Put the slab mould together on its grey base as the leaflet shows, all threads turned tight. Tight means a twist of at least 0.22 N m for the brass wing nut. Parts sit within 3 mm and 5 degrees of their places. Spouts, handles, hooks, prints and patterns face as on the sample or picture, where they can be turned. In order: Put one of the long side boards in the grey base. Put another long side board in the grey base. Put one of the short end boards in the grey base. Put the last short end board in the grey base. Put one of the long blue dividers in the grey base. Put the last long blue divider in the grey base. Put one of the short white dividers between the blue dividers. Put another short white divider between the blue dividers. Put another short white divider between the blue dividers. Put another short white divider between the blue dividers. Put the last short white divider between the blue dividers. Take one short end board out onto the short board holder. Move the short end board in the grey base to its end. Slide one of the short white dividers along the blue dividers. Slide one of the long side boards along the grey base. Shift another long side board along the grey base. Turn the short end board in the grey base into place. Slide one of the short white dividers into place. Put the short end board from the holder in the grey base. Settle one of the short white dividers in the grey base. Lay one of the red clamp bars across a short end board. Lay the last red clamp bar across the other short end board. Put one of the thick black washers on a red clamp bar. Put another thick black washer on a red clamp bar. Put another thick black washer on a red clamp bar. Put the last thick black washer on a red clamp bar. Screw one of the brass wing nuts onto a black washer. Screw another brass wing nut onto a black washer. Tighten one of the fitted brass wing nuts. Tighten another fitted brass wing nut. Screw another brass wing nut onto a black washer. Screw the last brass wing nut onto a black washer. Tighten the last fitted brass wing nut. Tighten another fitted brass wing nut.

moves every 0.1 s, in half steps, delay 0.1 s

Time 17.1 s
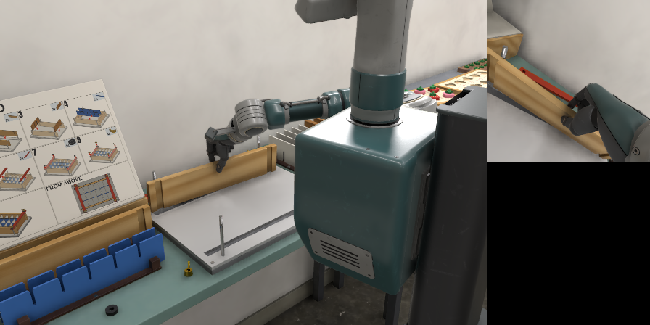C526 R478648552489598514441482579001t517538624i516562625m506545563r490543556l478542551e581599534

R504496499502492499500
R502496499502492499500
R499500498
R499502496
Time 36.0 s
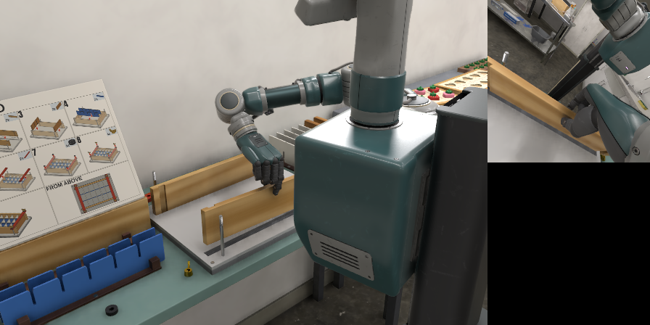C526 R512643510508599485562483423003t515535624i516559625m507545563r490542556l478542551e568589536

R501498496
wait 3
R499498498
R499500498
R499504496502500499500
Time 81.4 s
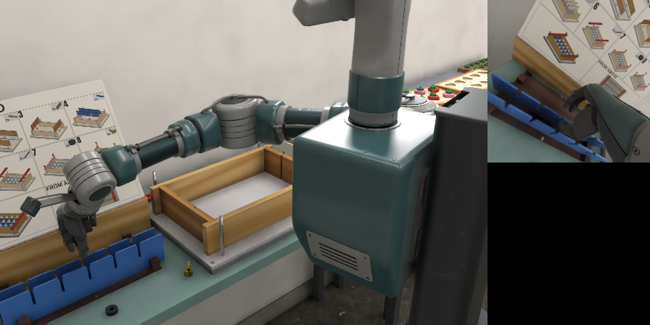C526 R411647459501600499438501578025t515527624i524566625m506567625r490540566l478539560e494592489

R504502499t500503500i500497500m500496500
R504506499t500504500i500496500m500495500
R502512499t500504500i500496500m500495500
R502518499t500504500i500497500m500497500
R501520497498498501500t500504499m500498499
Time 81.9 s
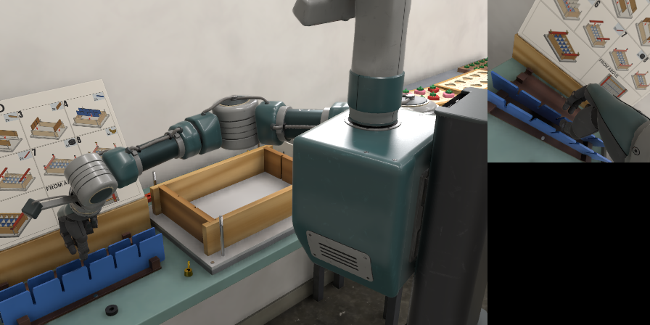C526 R411648459501600499438501578017t515530624i524563625m506562625r490540566l478539560e494593489

R502520499t501517494i499492497m500492496r500500498l501500498
R502520499t500502500i500499500m500498500r500500501l501500500
R502518499t501510496i499494498m500495498r500500498l501500498e501524496
R501514497t502513495i499493498m499493498r500500497l500500497e503526497
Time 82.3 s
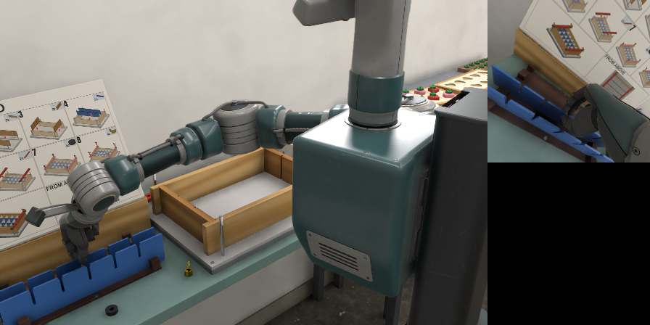C526 R411653459501600498437502578002t516541621i523557624m506557623r490540565l479539559e495596490

R502510499t499494502i501503501m500503501r500500501l500500501e504520499
Rt499490504i501505502m500506503r500500502l500500502
Rt499489504i501506502l500500502
Rt500495502i500502501
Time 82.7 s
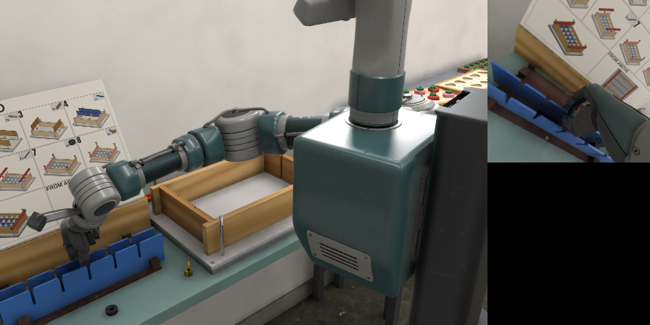C526 R412655459501600498437502578008t515536623i524559625m506559625r490540565l479539559e495600489

Rt501500500m500500499
Rt501510498i497494499m498493499
Ri497490498
hold
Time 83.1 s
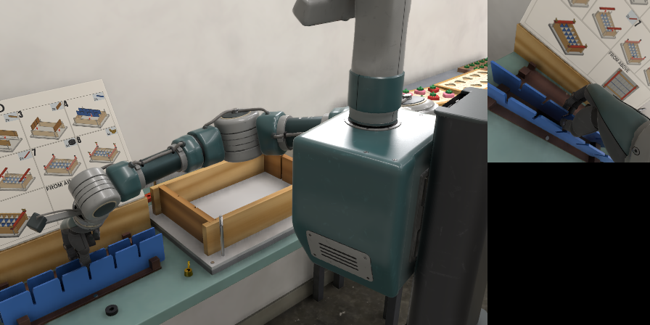C526 R411655459501600498437502578012t515534625i523560626m506560625r490540566l479539559e495600489

Rt500503500
Rt500505500i499494498
Rt500508499i499492497
Rt500510498i499490497
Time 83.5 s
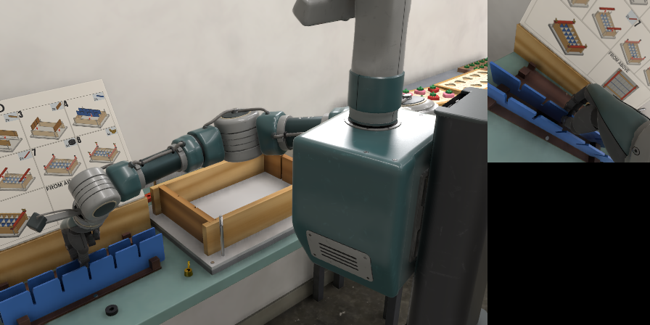C526 R411655459501600498437502578001t515538625i521554625m504555625r490540566l479539559e495600489

Rt501512496i500489496
Rt501513495i500487495m500498500
Rt501514493i500487494m499497500
hold
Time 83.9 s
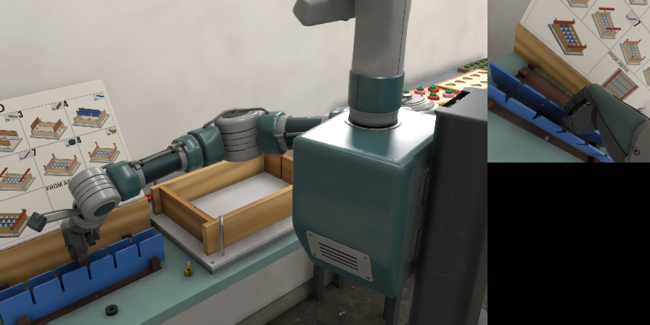C526 R411655459501600498437502578000t515540625i522553625m504555625r490540566l479539559e495600489

hold
hold
R503494497
R503486497
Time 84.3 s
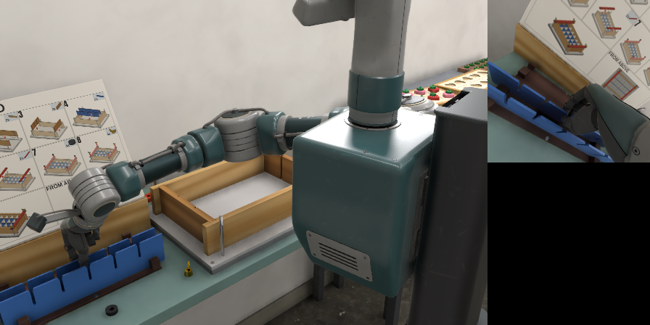C526 R411655459501600498437502578000t516539624i524552625m503554626r490540566l479539559e495600489

R502474499
R502462499
R503442501
R508428506
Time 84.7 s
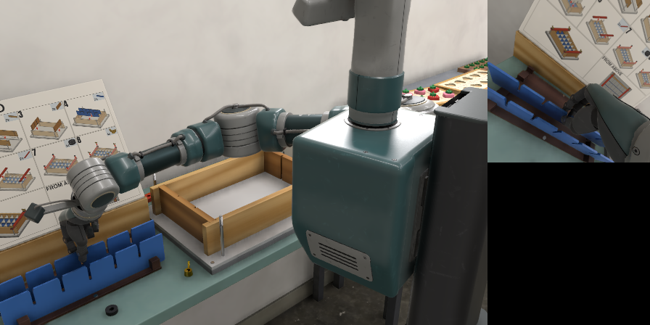C526 R412649459501600498437502578000t516539624i524552624m503554626r490540566l479539559e495598490

R518426517t498504500i497501500m501500499
R529430531t499506500m502499498e519448540
R540440548t500509499m503498496e531438557
R553450563500502500500t501511497i497498498m502496496e544460566
